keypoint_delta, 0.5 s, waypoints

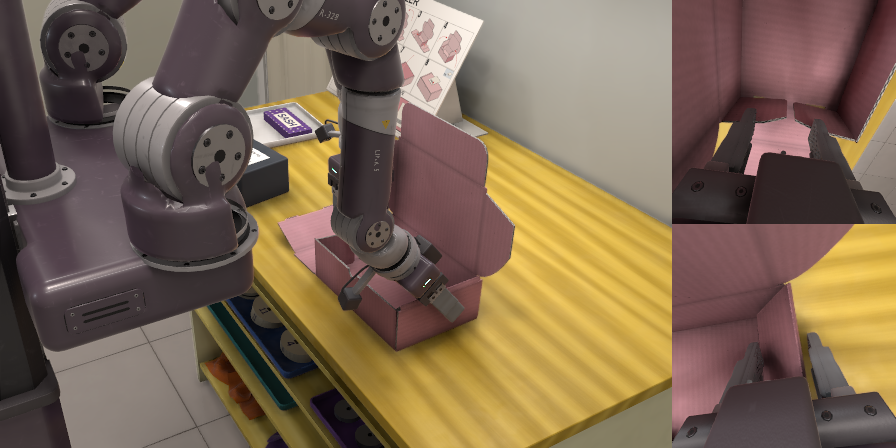R 149 687 942, 53 78 33, 53 0 -85, 50. L 37 656 1118, 1 100 1, -87 1 -50, 59. Base. Camera 737, 0 51 86, 100 1 0

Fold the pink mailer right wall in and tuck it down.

R506514491508500489493500513 L499508500494498498502500502 B500500500
